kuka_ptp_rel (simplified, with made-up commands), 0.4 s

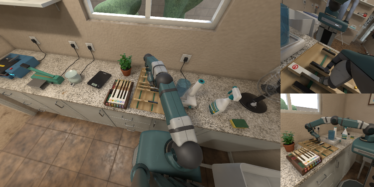R joints -21 73 38 110 -150, 580 163 80, -2 -33 -95, -100 5 0, 9, tips 15 30 125, 15 64 126, 6 43 74. Torso joints 698. Base. Head 10 56. Camera 10 186 757, 55 10 -83, 17 -98 0

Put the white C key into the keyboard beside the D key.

PTP_REL {A1 0.00, A2 1.19, A3 -0.66, A4 -0.52, A5 0.00}
GRIP(8.2)
